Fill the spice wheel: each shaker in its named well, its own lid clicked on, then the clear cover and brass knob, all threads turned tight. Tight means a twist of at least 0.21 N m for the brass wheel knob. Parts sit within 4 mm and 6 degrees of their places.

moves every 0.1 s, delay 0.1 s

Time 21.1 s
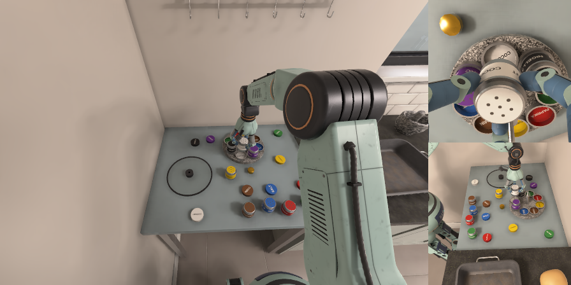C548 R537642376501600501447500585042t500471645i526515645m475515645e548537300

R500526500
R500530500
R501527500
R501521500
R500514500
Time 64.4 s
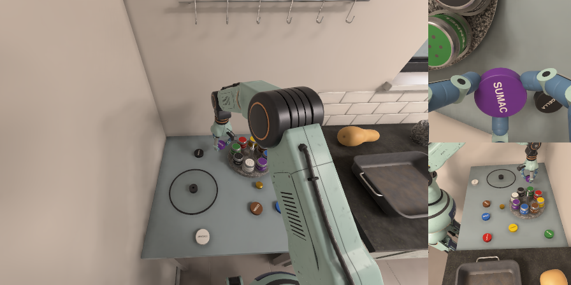C548 R514648376500600501400500490044t500471645i526516645m474516645e538541302

R537493468500497500500
R541494474500497499500
R544494479499497499500
R546494484499497500500
R548495489499497500500
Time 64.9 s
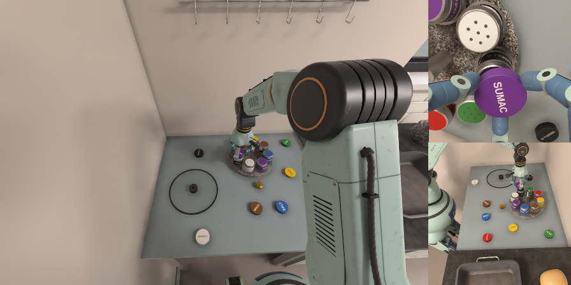C548 R537645362499600501401499485044t500471645i526516645m474516645e550529292

R548497492499497499500
R543500493
R531503495500499499500
R519506497
R509505499
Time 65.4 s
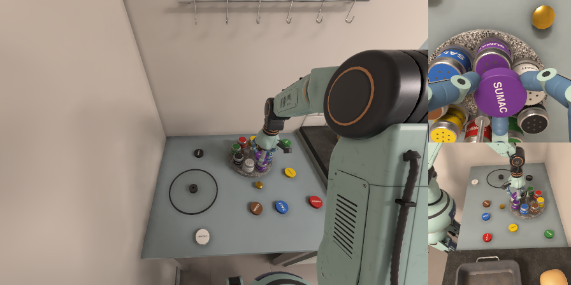C548 R558644358500600500402500481043t500471645i526516645m474516645e558527290

R502502500
hold
hold
R499507501
R499514501
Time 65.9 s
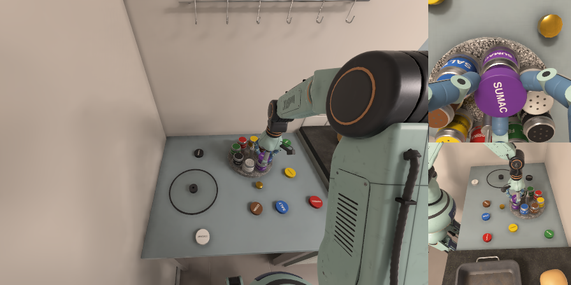C548 R560646358500600500402500481043t500471645i526516645m474516645e558528291

R499516500
R500514500
R500514500
R500515500
R500514500
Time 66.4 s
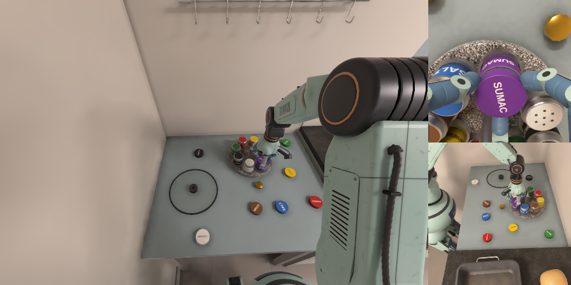C548 R559653358500600500402500481043t500471645i526516645m475515645e558531295

R500516499
R500515500
R500513500
R500506499
R500499499
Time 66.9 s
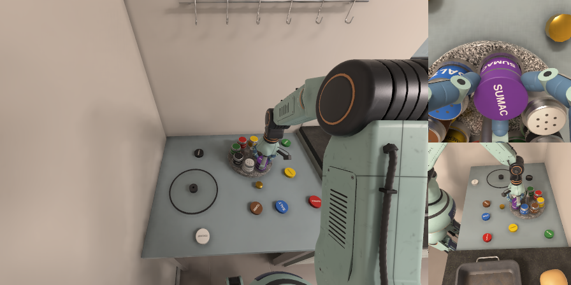C548 R559654358500600501402500481043t500471645i526516644m475515644e558531295

R500499500
R500499500
hold
hold
Rt500522491i472484486m527484486
Rt500508498i490494497m510494497
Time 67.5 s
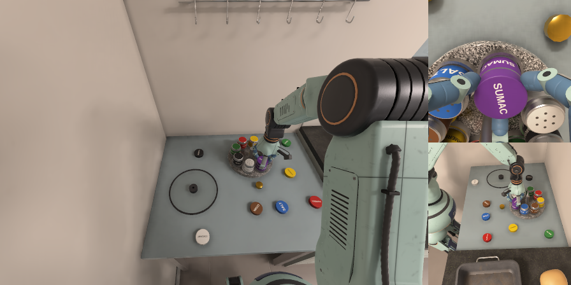C548 R559653358500600500402500481043t500471645i526516645m475515645e558531294

Rt500499500i501500500m499500500
R500499500500501500500t500497500i502501500m498501500
R500493500t500496500i504502500m497502500
R500485500t500485500i513508500m487507500
R504477499i513507501m487507501
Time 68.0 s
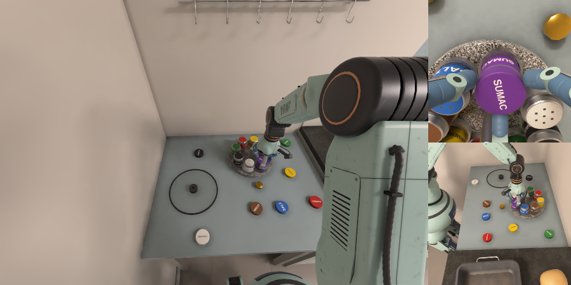C548 R559650358500600500402500482058t500463646i533519646m469519646e558529292

R509474498t500490501i508505501m491505501
R519483497
R529494496
R538505495
R544511494
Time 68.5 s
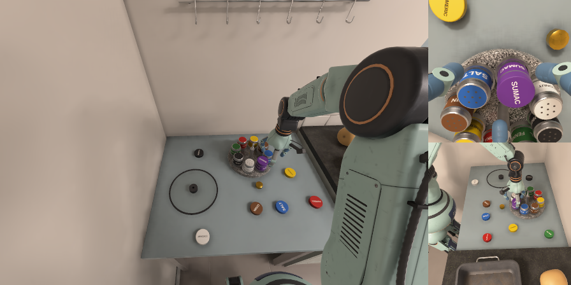C548 R572643356500600500402500482078t500453647i541524647m460523647e563526288

R546514493
R544516493
R538521494
R528525496
R515523498
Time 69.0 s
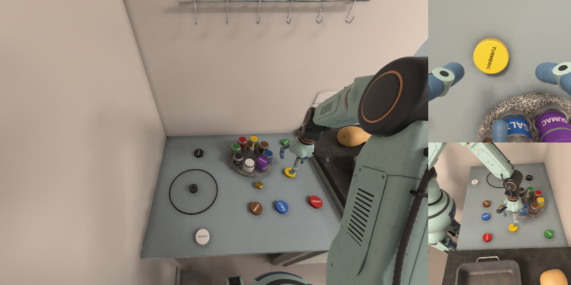C548 R593654353500600500402500482078t500453647i541524647m460523647e573531293

R506518499
R501511500
hold
hold
hold
R500514500t500512500i490494500m510494500
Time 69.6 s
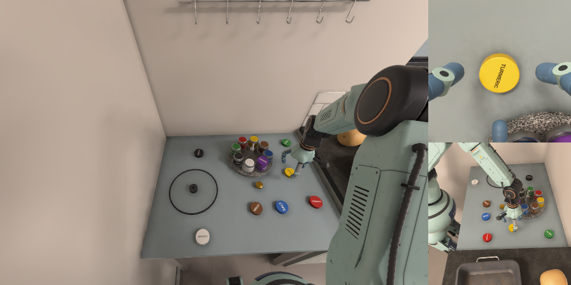C548 R595659353500600500402500482078t500453647i541524647m460523647e575534295

R500527500
R500527500t500513500i490494500m510494500
R500519501t500511500i490494500m510494500
R500510500t500506500i496497500m504497500
Rt500502500i499499500m501499500
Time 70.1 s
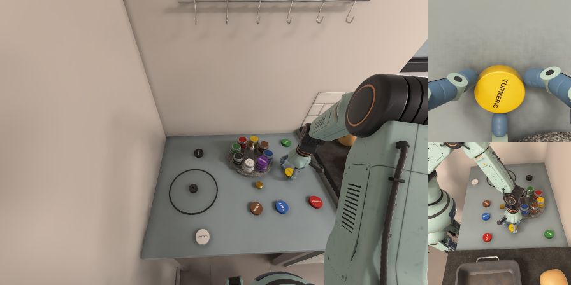C548 R595669353500600500402500482047t500470647i528517647m472516647e576540300

Rt500512495i485491494m515491494
Rt500524489i471483485m529483485
R500500500t500532483i462478475m538478475
R500492500
R499482500
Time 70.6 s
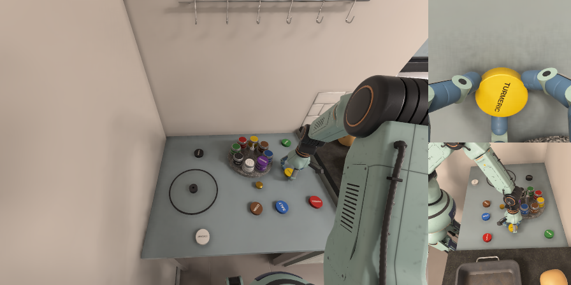C548 R595669353500600500402500482043t500472646i527516646m474515646e576539300

R497469502500501500500
R494461506500502500500t500529485
R486462515500503500500
R478469524500503500500
R471479531500503500500
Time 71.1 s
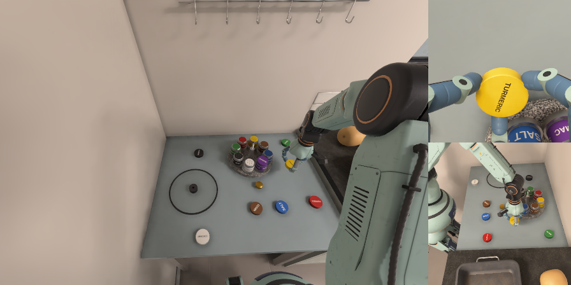C548 R590651358500600500401500485043t500473646i527516646m474515646e571532294

R467488535500503501500m538480475
R465492537500504501500
R465493537500504500500
R466493536500504500500
R465493537501503500500
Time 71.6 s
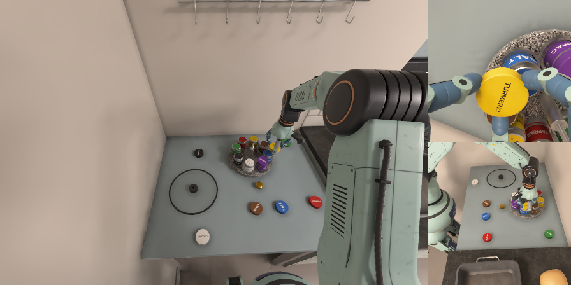C548 R572645377500600500400500492043t500473645i527516646m474516646e563540303

R466495536501503500500
R470498532
R478503524501501501500
R486507514501501501500
R494506506
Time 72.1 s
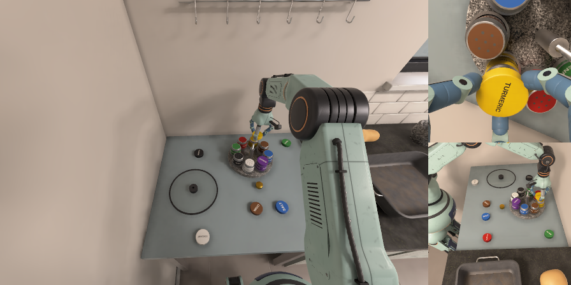C548 R556644393500600500400500496043t500473645i527516646m474516646e556552311

hold
R500500500
hold
R500501500
R501507500
R502514500
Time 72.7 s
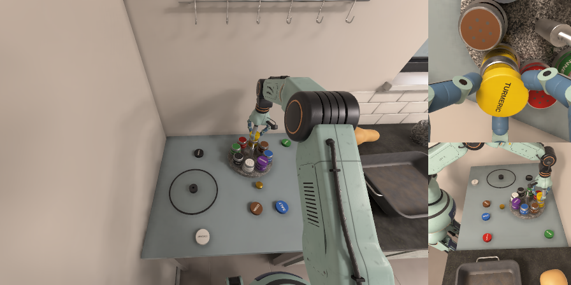C548 R555646394500600501400500497043t500473645i527516646m474516646e556553312

R502516500i461478475
R501514500
R500514500
R500514500
R500514500
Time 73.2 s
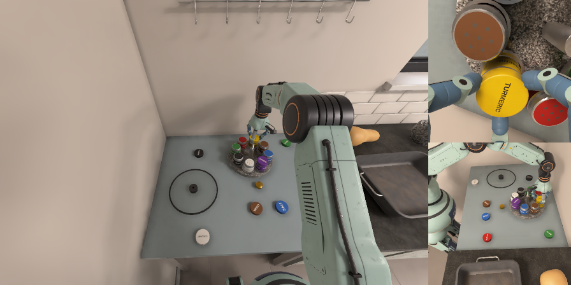C548 R556653394500600501400500496043t500473645i527516646m474516646e556556314

R500516500
R500515500t500529485i463478477m536478476
R500513500
R500505500
R500497500
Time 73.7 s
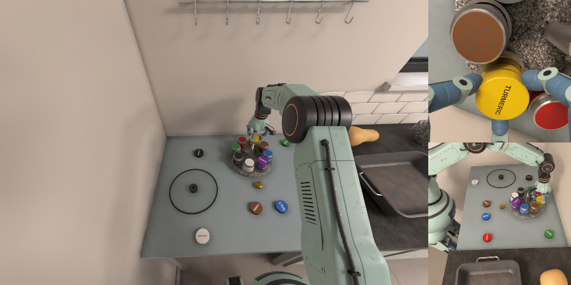C548 R556654395500600501400500496043t500473645i527516645m474515645e557556315

R500496500
hold
hold
hold
R500501500t500523489i470482484m529483484
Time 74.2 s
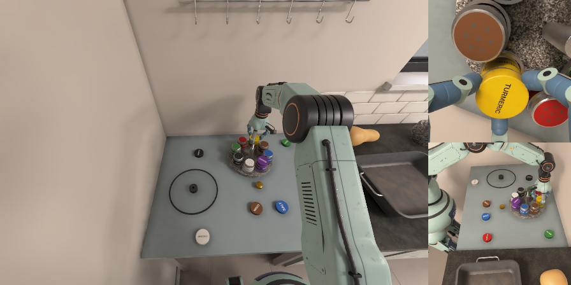C548 R556652394500600501400500497043t500473645i527516646m474515645e557555314

Rt500508497i489493496m511494496
R500501500500499500500t500499500i501500500m499500500
R500499500t500497500i502501500m498501500
R500491500t500496500i504502500m496502500
R499483500t500483500i514508500m487507500
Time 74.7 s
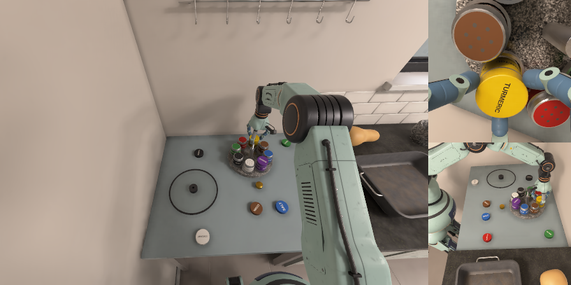C548 R556651394500600501400500496050t500469646i530518646m471517646e556555313

R493477499i512507500
R484477497t500489500i508504500
R470485495i502501500m497502500
R457495494t500499501
R450504493
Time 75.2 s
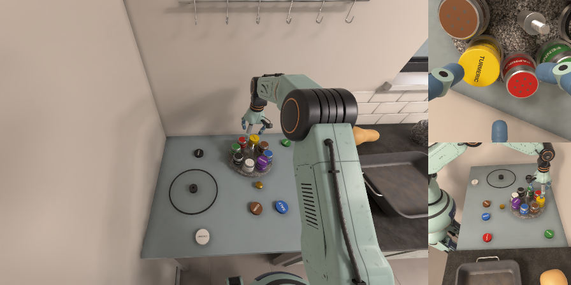C548 R543642392500600501400500496078t500453646i541524646m460523646e551550310

R448509492
R448511492
R448511493
R449511493
R449512492
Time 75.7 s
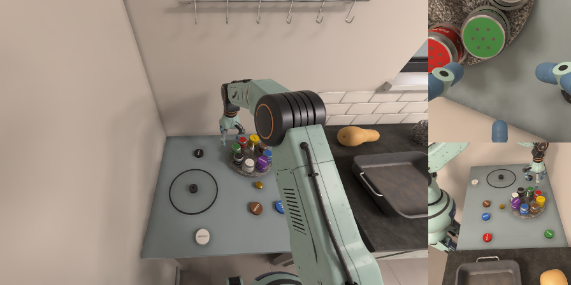C548 R515648388500600501400500496078t500453647i541524646m460523646e537552310

R449512492
R449511493
R450513493499499500500
R454515493
R467515495500500501500
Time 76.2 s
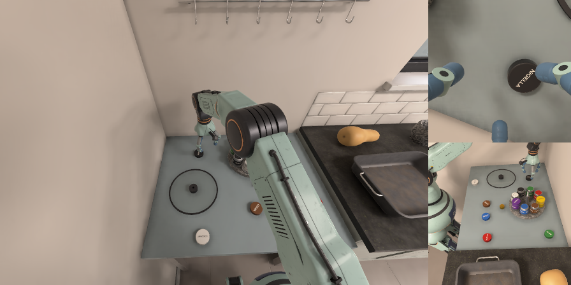C548 R488655383501600500400501495078t500453647i541524646m460523646e523562310

R481512497
R492507499
R498502500
hold
hold
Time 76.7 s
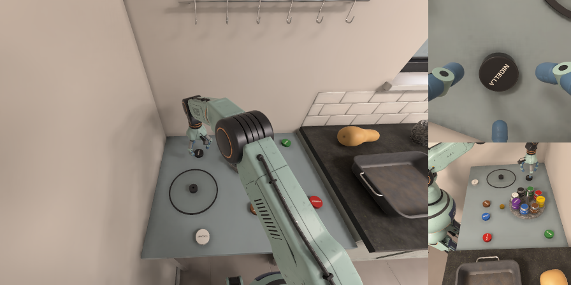C548 R482658382500600500400500495078t500453647i541524646m460524646e520565310

R501515501t500506500i495497501m505497501
R501530501t500512500i490494501m510494501
R500530500t500512500i490494500m510494500
R500519500t500512500i489494500m511494500
R500509500t500503499i496497499m504497499
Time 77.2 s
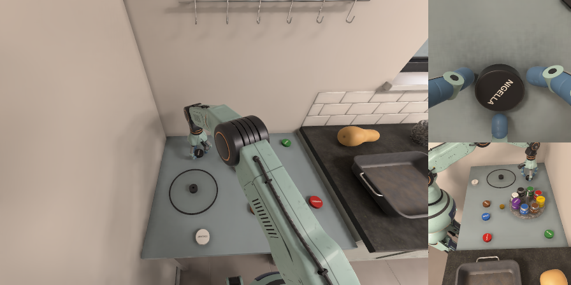C548 R483669382500600500400500495052t500467647i530517647m470517647e519570312

Rt500513496i483490494m517490494
Rt500524490i470482484m530483484
Rt500532485i462479476m537479476
R500500500
R501494499
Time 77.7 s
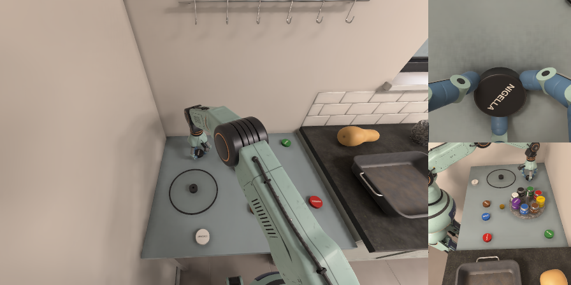C548 R483670383500600500400500495044t500471646i527515645m474515646e519571312

R504486498500499500500t500529485
R516479495500498500500
R529476490500496500500
R539476486500495500500
R544479484499494500500
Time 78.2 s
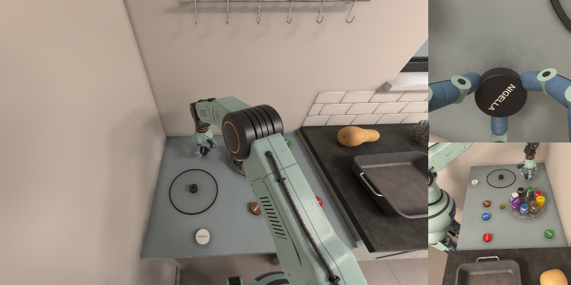C548 R494659379499600501401499490043t500472645i526516645m474515646e526556308

R545480484499492500500
R544480485500492499500
R545479484499493499500
R544480484499493500500
R542483485499494500500
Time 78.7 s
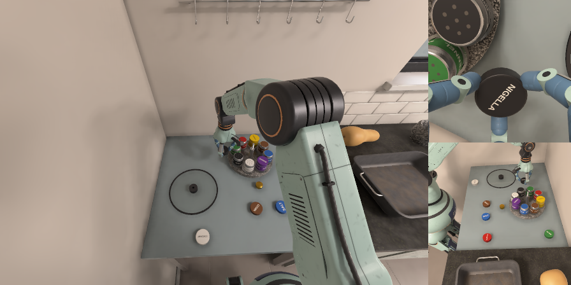C548 R519648370499600500403499476043t500472645i526516645m474515646e540538300

R539487487499495499500
R528495490500497499500i464478476m537480476
R517501494
R507503498
R502501500
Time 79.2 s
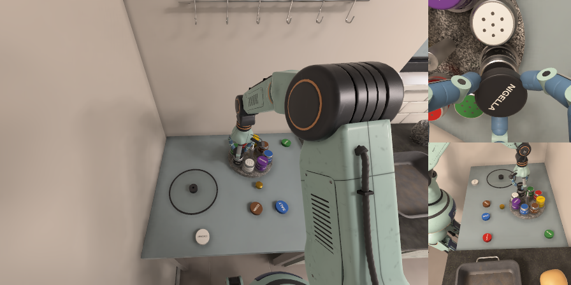C548 R532645365499600500404499471043t500472645i527515645m474515646e546533295

hold
R500500500
R500501500
R500507500
R501513500
R501515500
